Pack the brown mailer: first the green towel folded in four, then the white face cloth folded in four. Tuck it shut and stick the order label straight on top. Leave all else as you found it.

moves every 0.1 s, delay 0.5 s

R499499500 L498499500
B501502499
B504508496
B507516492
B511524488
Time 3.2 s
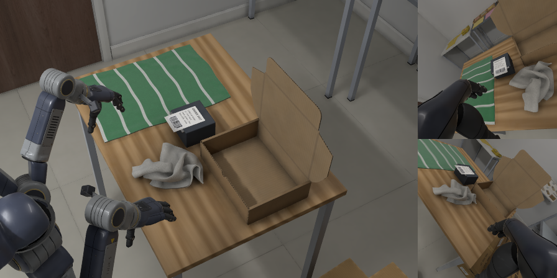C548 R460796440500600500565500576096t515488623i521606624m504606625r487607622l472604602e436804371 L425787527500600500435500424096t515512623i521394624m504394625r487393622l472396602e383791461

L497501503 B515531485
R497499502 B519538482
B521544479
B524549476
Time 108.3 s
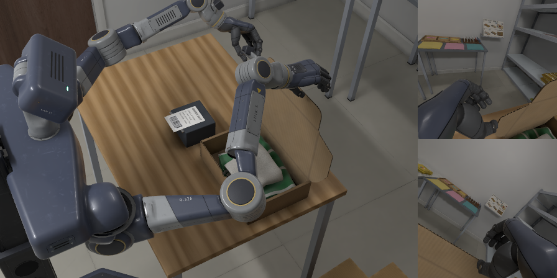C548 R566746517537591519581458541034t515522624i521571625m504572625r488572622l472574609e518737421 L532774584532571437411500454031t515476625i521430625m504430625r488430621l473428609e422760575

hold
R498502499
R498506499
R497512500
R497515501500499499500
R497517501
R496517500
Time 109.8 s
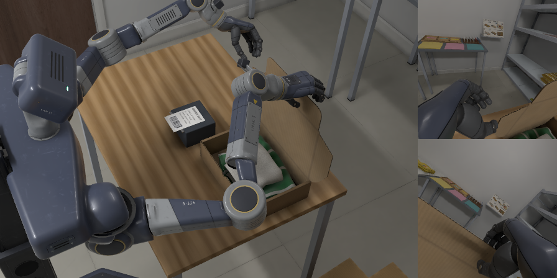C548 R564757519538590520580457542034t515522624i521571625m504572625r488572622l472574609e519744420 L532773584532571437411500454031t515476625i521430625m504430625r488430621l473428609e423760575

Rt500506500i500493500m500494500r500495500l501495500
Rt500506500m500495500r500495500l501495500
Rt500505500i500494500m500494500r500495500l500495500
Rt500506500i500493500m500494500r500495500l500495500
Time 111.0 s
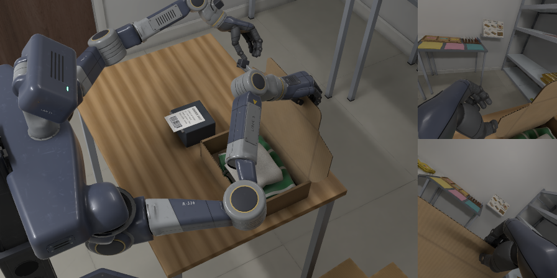C548 R564758519538591520580457542004t515536625i521555626m504555626r488557622l472560609e519744420 L532773584532571437411500454031t515476625i521430625m504430625r488430621l473428609e423760575

Ri499494498
Rt502516494
hold
Rl501500500
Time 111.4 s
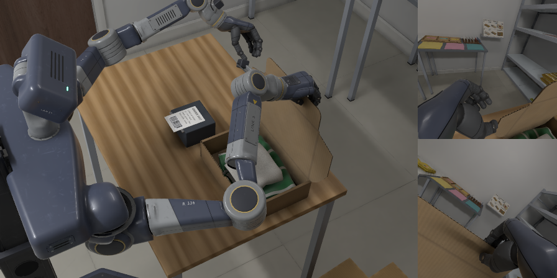C548 R564758519537591520580458542000t515538624i521553625m504554624r487554623l472560610e519743420 L532774584532571437411500454031t515476625i521430625m504430625r488430621l473428609e423760575

hold
hold
R499500499502500496500
R499501498504500492500r501494497l499500500
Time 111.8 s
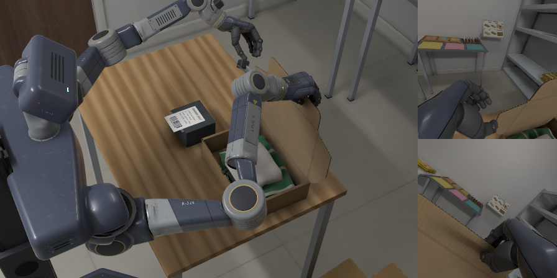C548 R564758518537591520580458542000t515539624i521553625m504553624r487553623l473559609e519742420 L532773584532571437411500454031t515476625i521430625m504430625r488430621l473428609e423760575

R498503497506501489500
R497506497508501486500
R497509497508500484500
R497512497508500483500
R497517497509501484500e502525493
R498521497509501485500t501515495i500491496m501497499l501498500
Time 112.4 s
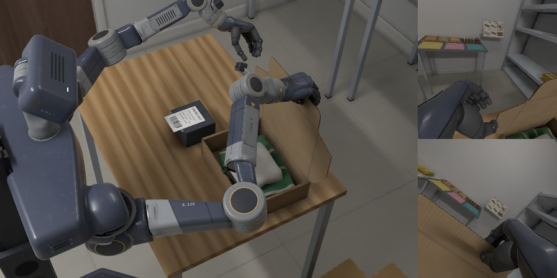C548 R564758518544587523576450541000t515539624i521553625m504553624r487553622l473559609e519745417 L532773584532571437411500454031t515476625i521430625m504430625r488430621l473428609e423760575

R498525497508501485500
R498528497508501484500t501511496i499490496m500495498r501492496
R499529498509501485500t502512495r501495498e496533501
R501529499509500485500e495530503 L500500499
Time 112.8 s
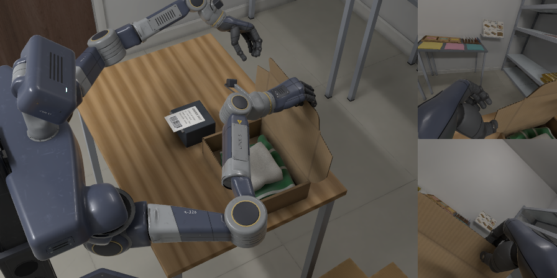C548 R563759518564569533561428533000t515540624i521555626m504554624r487553622l472561609e520753413 L532773584532571437411500454031t515476625i521430625m504430625r488430621l473428609e423760575

R503528499509500485500t502514495i500491497m501495498r501496499e494529507
R504528500509501485500e494526511
R505527501508501485500
R505527501507500485500
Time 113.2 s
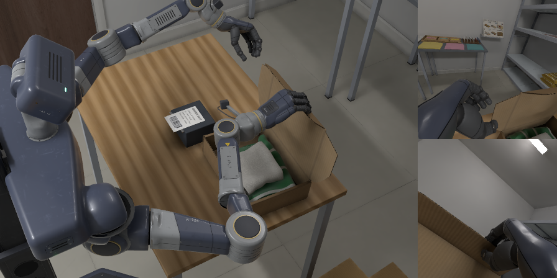C548 R562766517579547541541412523000t515543623i521556625m504556625r487555622l473559609e519766412 L532773584532571437411500454031t515476625i521430625m504430625r488430621l473428609e423760575

R504524501506500489500
R503519500504500493500
R502513500502500498500t501513494i499487495m500489495r501492497
hold
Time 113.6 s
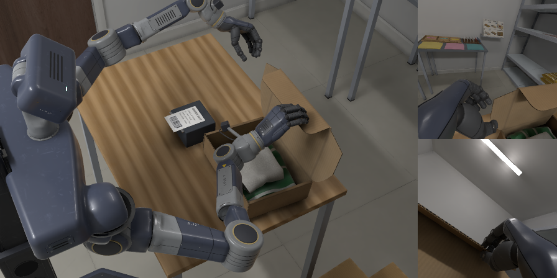C548 R563774518587520545517402509000t515541624i521556626m504557626r487555623l473559609e517776415 L532774584532571437411500454031t515476625i521430625m504430625r488430621l473428609e423760575

hold
hold
R498504497498500506500
R495499496496500508500
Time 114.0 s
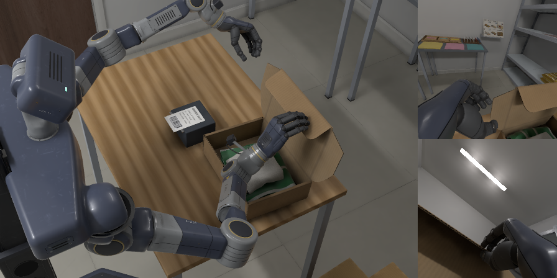C548 R564779518589499546499400501003t516542623i522559627m504560627r487558624l473559609e515781421 L532774584532571437411500454031t515476625i521430625m504430625r488430621l473428609e423760575

R491492494495500511500
R488487492495500513500t501510496i499491497m500492497r500495498
R488486492495500512500t500503499i500497499m500498499r500499500
R490487493495500510500t500499500i500502500m500503500r500502500l500501500e503489488
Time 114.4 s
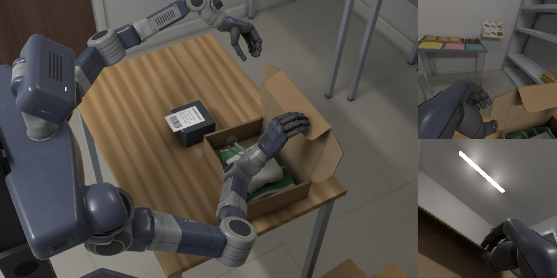C548 R564779518589500546499400500003t515541623i522558626m504560627r487558624l473559609e515781420 L532773584532571437411500454031t515476625i521430625m504430625r488430621l473428609e423760575

R491488493496500508500t500498500i500504500m500505500r500504500l500502500e503488491
R490489493496500507500t500499500i500501500m500502501r500501500l500501500
R489489493497500506500t500498500i500501500m500502501r500501500l500502500
R489489492498500505500t500493500i500506500m500506500r500507500l500506500
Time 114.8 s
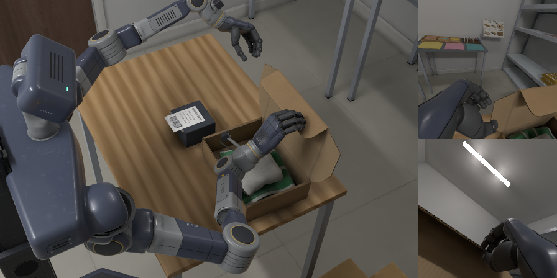C548 R559774516588515546513401507001t515541623i521557626m504557626r487556623l473559609e516778413 L532774584532571437411500454031t515476625i521430625m504430625r488430621l473428609e423760575

R493493494499500503500t500488501i500510499m500508499r501513499l500508500e496513494
Rt500489501i500508500r501510499l499508500e490532497
Rt500492501i499503500m500502499r500504498l499505500e485540500
R500499499500500500500r500499499e482540502
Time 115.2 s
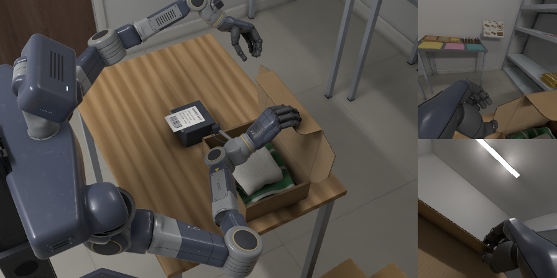C548 R555770514585528545525404514006t515540623i522560626m504561627r487559624l473560609e517774409 L532774584532571437411500454031t515476625i521430625m504430625r488430621l473428609e423760575

Re480538504
R499500498e479536506
Re477534508
Re476531511
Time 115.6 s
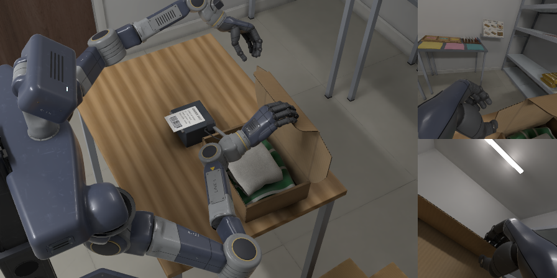C548 R553768512584532544529405515025t515529624i522569626m504569626r488570623l473569609e514785407 L532774584532571437411500454031t515476625i521430625m504430625r488430621l473428609e423760575

Re476528512
Re475526514
Re475523515
Re476520515
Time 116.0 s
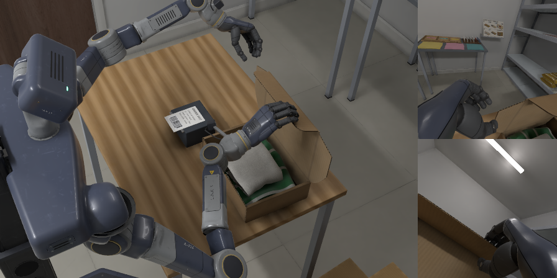C548 R553768512584533544529406516027t515526624i521568626m504568625r488569622l473570609e504801410 L532774584532571437411500454031t515476625i521430625m504430625r488430621l473428609e423760575

Rt500499500l500501500e477517515
R495497494500500500500t500498500i500501500m500501500r500501500l500502500e481512509
R488493487499500501500
R484490480500500502500
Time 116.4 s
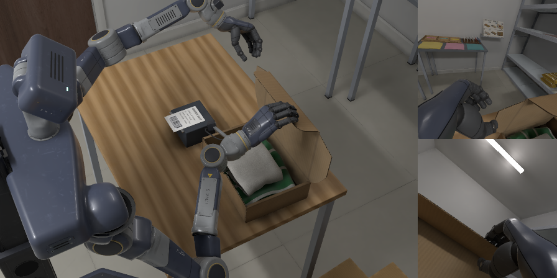C548 R553768512584533544529406516027t515526624i521568626m504568625r488569622l473570609e493812415 L532774584532571437411500454031t515476625i521430625m504430625r488430621l473428609e423760575

R485490477500499503500
R491492477500498505500
R499495477500496509500
R507498478499494512500
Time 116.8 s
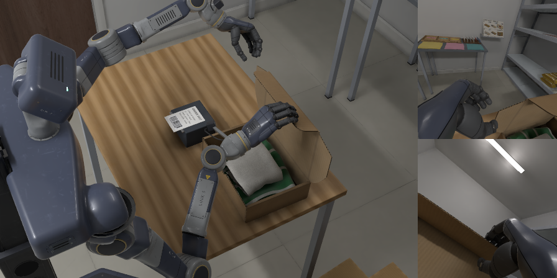C548 R551767511583533544529406516028t515525624i521568626m504568625r488569622l473571609e485818418 L532774584532571437411500454031t515476625i521430625m504430625r488430621l473428609e423760575

R513500479499493514500
R516501479499493516500
R516501479499493517500
R516501480499492517500e522479476
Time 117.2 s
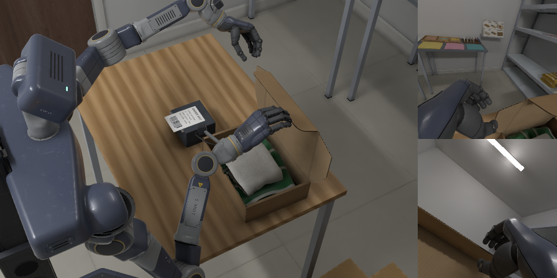C548 R546764501580539546535408517029t515524624i521569626m504569625r488570622l473572609e483819413 L532774584532571437411500454031t515476625i521430625m504430625r488430621l473428609e423760575

R516501480500492517500e520477475
R516502480500492517500
R516502480499492517500
R517502481499492517500
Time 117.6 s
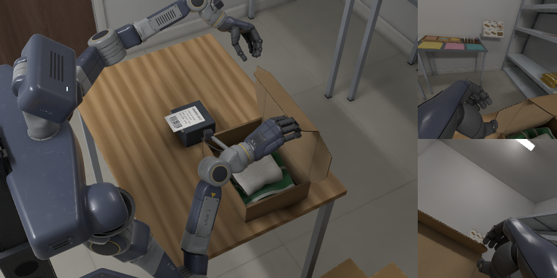C548 R552765493564556552552418523029t515524624i521569626m504569625r488570622l473572609e491813405 L532774584532571437411500454031t515476625i521430625m504430625r488430621l473428609e423760575

R517502483500493517500
R518503486500494517500
R520504489501495517500
R522505492501496517500
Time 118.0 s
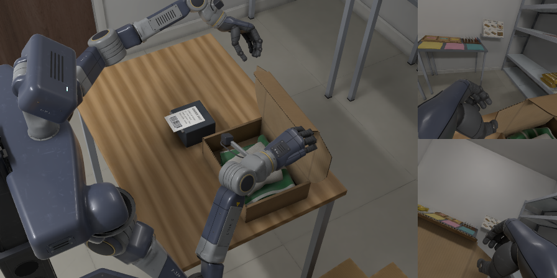C548 R559767484541571557568434532029t515524624i521569626m504569625r488570622l473572609e499803395 L532774584532571437411500454031t515476625i521430625m504430625r488430621l473428609e423760575

R523506495501496517500
R524506498502497517500
R524507499502498517500
R524507499501498517500
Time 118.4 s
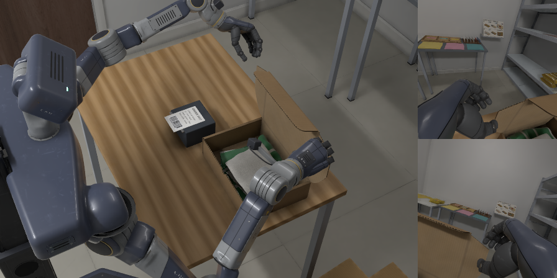C548 R567768478516579560579454540029t515524624i521569626m504569625r488570622l473572609e505795392 L532774584532571437411500454031t515476625i521430625m504430625r488430621l473428609e423760575

R525507499501498518500
R522506499502498515500
R515505499501499511500
R508503499500500507500
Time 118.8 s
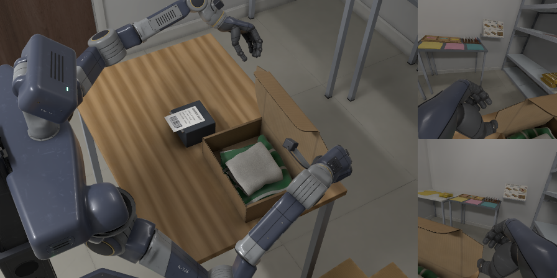C548 R577771476491578562587475544029t515524624i521569626m504569625r488570622l473572609e511786396 L532774584532571437411500454031t515476625i521430625m504430625r488430621l473428609e423760575

hold
R499500499
hold
hold
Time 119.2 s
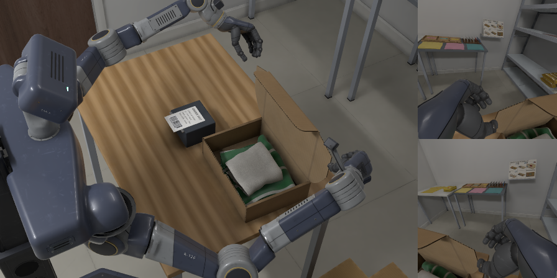C548 R586774476470572562588496547029t515524624i521569626m504569625r488570622l473572609e516775403 L532774584532571437411500454031t515476625i521430625m504430625r488430621l473428609e423760575

R498501500 L501501498
R495503502500502500500 L503504497500501500500
R492507505500503500500 L506509495500502500500
R490512508501503499500e495515495 L510513492500503500500
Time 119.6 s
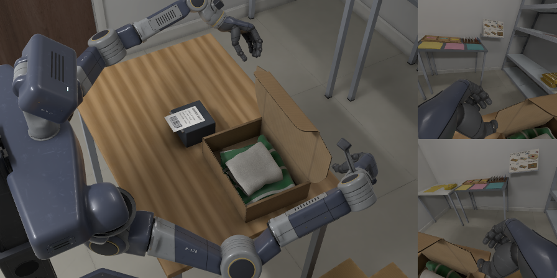C548 R587775476467571562588500547029t515524624i521569626m504569625r488570622l473572609e517774404 L532774584532571437411500454031t515476625i521430625m504430625r488430621l473428609e422760575

R489515511501502500500 L511516488
R490516513500501500500 L508517486500501499500
R491516515 L506517484
R491517516 L506517484500500500500e502508497
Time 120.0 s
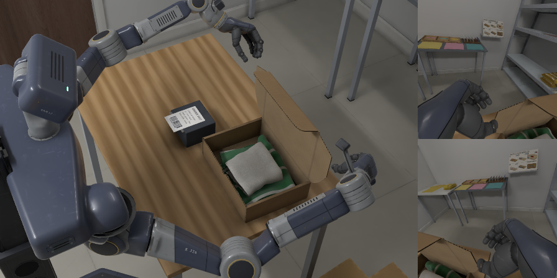C548 R586776477468571563589500545029t515524624i521569626m504569625r488570622l473572609e516777403 L533775583532571437411500455031t515476625i521430625m504430625r488430621l473428609e425761574

R493514513 L505514486
R494510509 L503510489
R496506505 L501506493
hold
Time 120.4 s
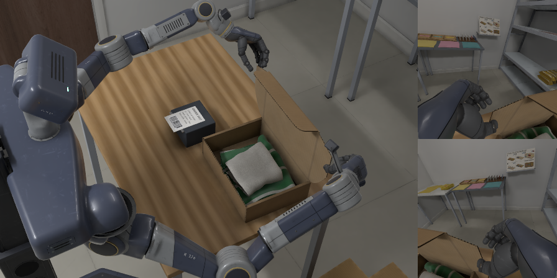C548 R583783482470571564590500543029t515524624i521569626m504569625r488570622l473572609e513784403 L538782578530571436409500458031t515476625i521430625m504430625r488430621l473428609e427766572

hold
Rt500505500i500494500m500495500r500494500l500495500 Lt500494500i500505500m500505500r500504500l500505500
hold
Rt500505500i500493500m500495500r500494500l500495500 L499499499t500494500i500505500m500505500r500504500l500505500
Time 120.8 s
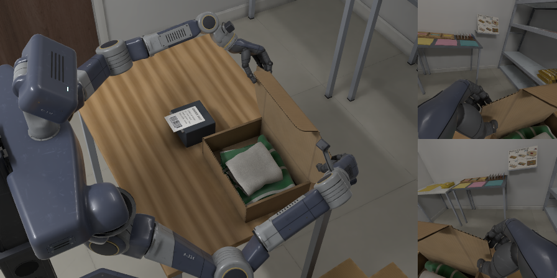C548 R580789487470571564590500543029t515524624i521569626m504569625r488570622l473572609e512787404 L540788573530571436409500458031t515476625i521430625m504430625r488430621l473428609e427768572

Rt500504500i500493500m500495500r500494500l500495500 Lt500495500i500505500m500505500r500504500l500505500
Rt500504500i500493500m500495500r500494500l500495500 Lt500496500i500505500m500505500r500504500l500506500
Ri500493499m500495500r500494500l500495500 Lt500496500i500505500m500505500r500504500l500506500
Rt500504500i500493499m500495500r500494500l500495500 Lt500495500i500506500m500505500r500504500l500506500
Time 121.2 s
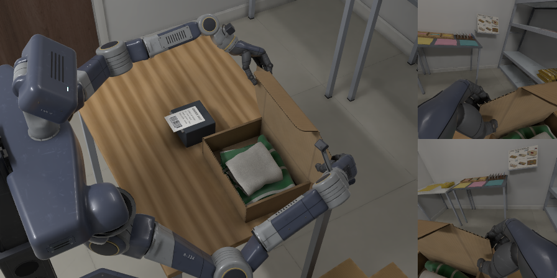C548 R580789488470571564590500543022t515528624i521565626m504565625r488565622l473568609e512787405 L540789573530571436409500458023t515472625i521434625m504434625r488433621l472432610e427768572

Rt500504500i500494500m500495500r500494500l500495500 Lt500495500i500506500m500505500r500504500l500506500
Rt500504500i501500500m500494500r500494499l500495500 Lt500497500i500506500m500505500r500504500l500506500
Rt500504500i500501500m500494500l500495500 Lt500501500i500506500m500505500r500504500l500505500
Rt500504500i500502499l500495500 Li500505500m500505500r500504500
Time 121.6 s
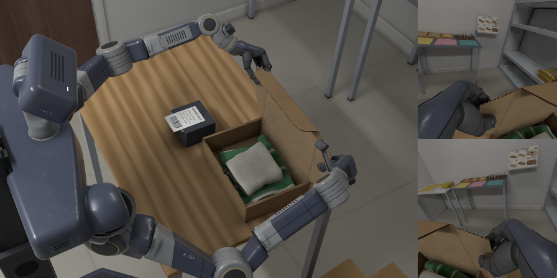C548 R580789488470571564590500543011t515532624i521557626m504560625r488558622l473562609e512787405 L541789573530571436409500458012t515467625i521440626m504440625r488438621l472438610e427768572

Rt500505500m501499500r500499500 Lt500492498i500504498m500501499r500507500
Rt500506498i500495499m501498499r500496500l500494500 Lt501483495i499507497m500502498r500508500l500503500
Rt501513494i499491497m501495497 Lt502476491i499510495m500503497
Rt502519491i499488495m500492495r501497499 Li499512494m500505497r500503499
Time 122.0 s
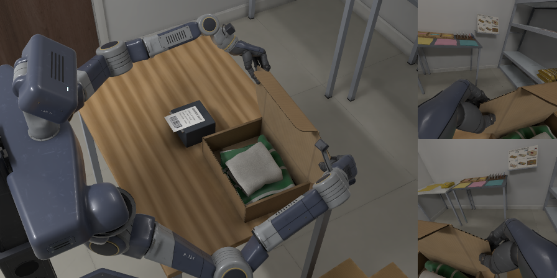C548 R580789487470571564590500543002t515536624i521554626m503553626r487552621l473556609e512787405 L541788573530571436409500458003t516464625i521446626m504446626r488442621l472445610e427768572

Rt502520492r501497499 Lm501506497r501505498l501502499
Rt502520492i500490496m500494497 Lm501505498
R498499500 L498499500r501504498
hold
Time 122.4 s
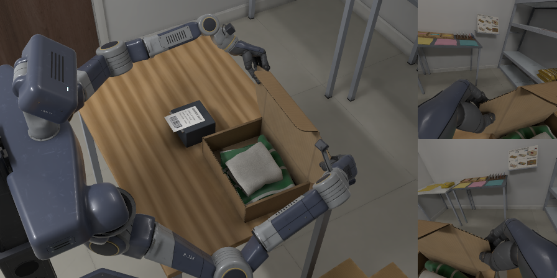C548 R580789487470571564590500543000t515538624i521553625m504553626r487549622l472550610e512787404 L541789573530571436409500458000t515461624i521448626m504447625r487448622l472448610e427768572

hold
R498498500500501500500
R497499499500504500500 L497499499500496500500
R495499499500508500500 L495499497500492500500
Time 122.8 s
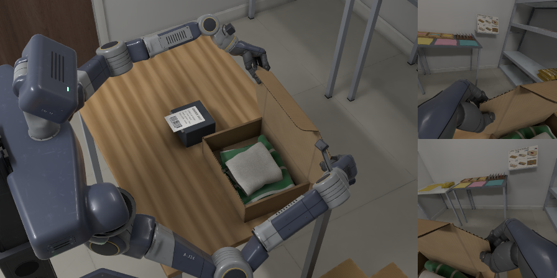C548 R580789488470571564590499543000t516539624i522552625m503552625r488549622l473549609e512787405 L541789573530571436409500458000t516461624i522448625m505448624r488449622l473451609e427768572

R492499498500512500500 L493499495500488500500
R490499498500515500500 L492499494500485500500
R489499499500517501500r500496498 L492499493500483500500e480490509
R489499500501518501500 L492499492499482500500e484484508
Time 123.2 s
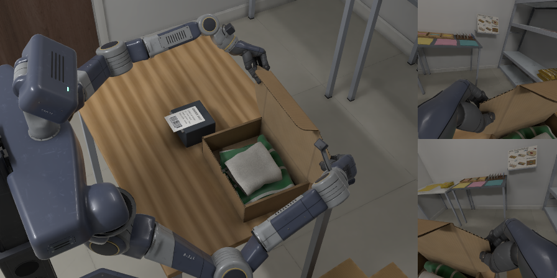C548 R580789488472571565591499540000t516539624i522552625m503552625r488549622l473549609e511788404 L540789573531571437410500456000t516461624i522448625m505448625r488449622l473451609e426768572

R489499500501517500500 L492500491499482500500e488483506
R488500501500517500500 L493500490499483500500e493482504
R488500502500517501500 L494500489499483500500
R488500504501517501500m501492496r502494497e499505507 L495500489500483500500i498511496r501506497
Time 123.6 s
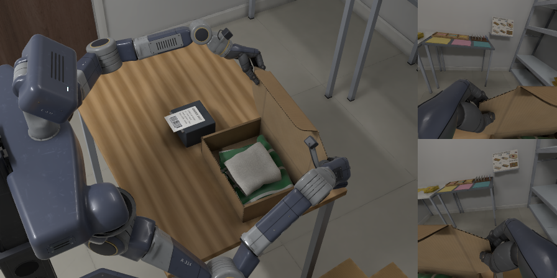C548 R577789487487571569598500520000t515539624i522551625m503552626r487549622l473549609e508794400 L538789572544571446422501437000t515461624i522448625m505448625r487448622l473451609e417767576

R488500505501517501500e500504509 L496501488500483500500
R488500506501517501500e500503513 L497501487499482500500
R487501507501518500500e500502516 L497501487499482500500i498513494
R486502507501518500500 L496502486500483499500
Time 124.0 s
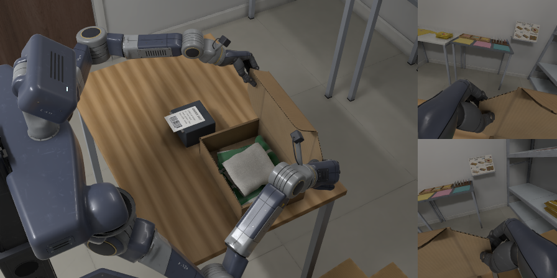C548 R574789486506571570600499493000t515539624i522551625m503553626r486550622l473549609e505798400 L535788569557571459441500419000t515460624i522448625m505447625r487447622l473451609e412759578

R485502508501517499500 L495502483500483499500
R484503509502517498500m501493497r501496498 L495503481500483498500e524502491
R482505509503517498500 L495504480501483496500e526504489
R480506509503516497500 L494506478501484495500e526506488
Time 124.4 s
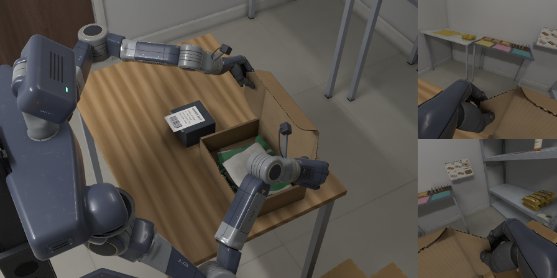C548 R570788487524571566594499467000t515539624i522551625m503552625r487549621l473549609e504800404 L533788566566571475465500406000t516460624i522447626m505447625r488448621l473451609e415758578

R478509508504513494500m501494497r501499500 L492509477502487494500i498515493r500501499
R477512506505510492500 L490512477503490492500i498514494
R477516504505506490500i498488495 L488516478504494490500t500482493i499514495m500503499r500499501e509526491
R478519501505503489500 L487520481505497489500e501534493
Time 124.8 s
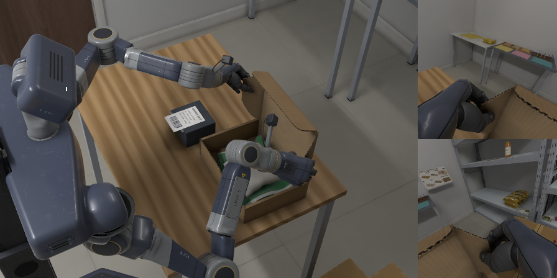C548 R564789489543568559582498443000t516539624i522552625m504551625r487547620l473549609e504801412 L531789561574568495491502400000t516460624i522446626m505448624r488450620l473451609e424759575

R480522498505500488500t500518493m500495498 L486523484505500489500e493539494
R483524497505499488500 L487526486505502489500e487540494
R484525496505498488500e467521478 L488527488506503489500e483539494
R484525496505497487500e465520477 L487527489507503489500e480537492
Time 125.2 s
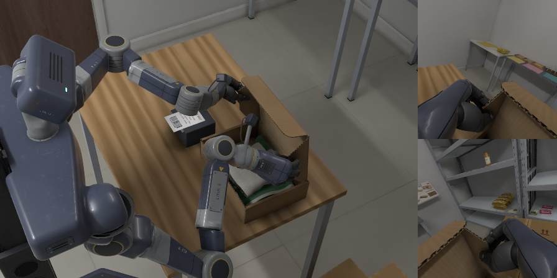C548 R556792490561557556571493430000t517539624i522553625m505551625r488547620l473549609e498808415 L526792553582556511508507401000t517459624i520444626m505448625r488451620l473451609e429766571

R484525496505497487500t499519492m500497498e464518480 L487527491506503488500t497484493i498517493m500505497e480536490
R486524496504497488500 L489527493506503489500e479535488
R491518497502496491500 L492521496505503493500e478528490
R495511497500495494500 L495515499504504497500e480519494
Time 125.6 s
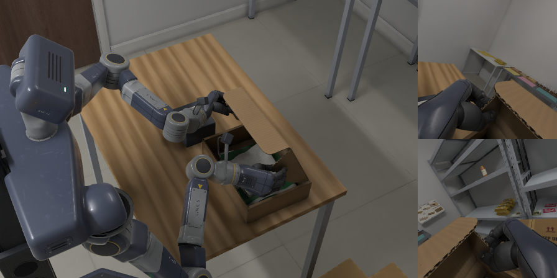C548 R549800487570539559568486428000t518539624i522554626m504550625r488547620l473549609e485818407 L520800549591539516511514402000t519458624i522443627m504447625r488451621l473451609e424782569

R497506499 L498509499e487509498
L499506499501502502500e495503499
hold
hold
